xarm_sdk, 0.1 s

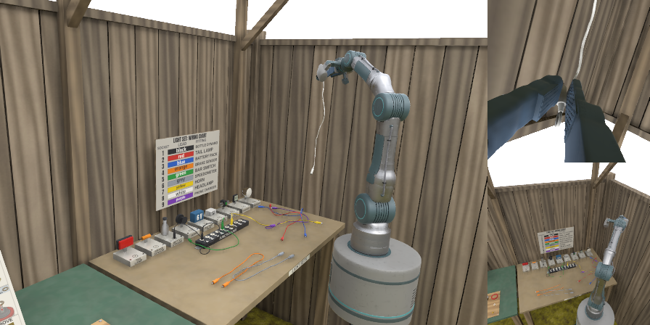R 406 -413 1637, 68 -69 -26, 71 70 0, 10. Base. Camera -196 1503 1619, 48 -85 -23, -87 -50 5
arm.set_servo_cartesian([406.4, -412.6, 1636.7, -179.0, 75.0, 135.6])
arm.set_gripper_position(92)
base.move(0.0, 0.0, 0.0)

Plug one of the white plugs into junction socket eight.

arm.set_servo_cartesian([406.6, -412.7, 1636.7, -179.0, 75.0, 135.6])
arm.set_gripper_position(53)
base.move(-0.1, 0.1, 0.0)
